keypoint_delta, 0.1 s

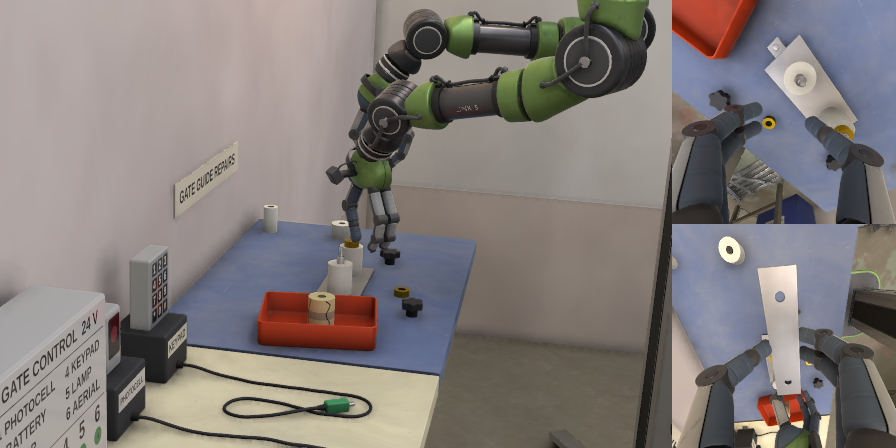R 101 436 1978, 3 100 0, 98 -3 -19, 25, tips 0 -20 144, 12 21 146, -12 21 145. L 75 531 1787, 2 100 -4, -54 4 84, 47, tips 0 32 145, 12 -32 146, -12 -32 146. Base. Camera 633, 1 27 96, 100 -4 0

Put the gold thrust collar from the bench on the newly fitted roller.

R500499500514500497485501502t500531483i500474490m500475489 L552519507501500499496501506t500498500i500503500m500502500 B500500500
